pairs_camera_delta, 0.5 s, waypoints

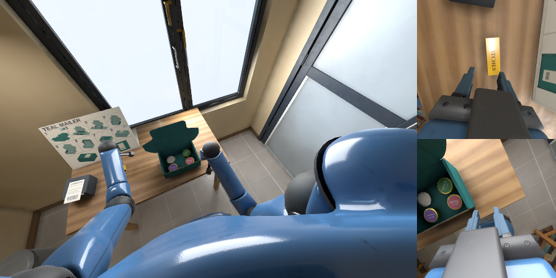R 1 105 810, -4 26 96, 99 -10 7, 32. L -543 177 844, -25 59 76, -20 -80 56, 53. Base. Camera 862, 0 -57 -82

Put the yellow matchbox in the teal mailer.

R: position x=+8 y=-51 z=+35 rotation rx=+0.2 ry=-9.3 rz=-13.3 | L: position x=-22 y=+23 z=-16 rotation rx=+0.1 ry=-7.8 rz=-11.2 | base forward=+0 left=+0 turn_left=+0.0
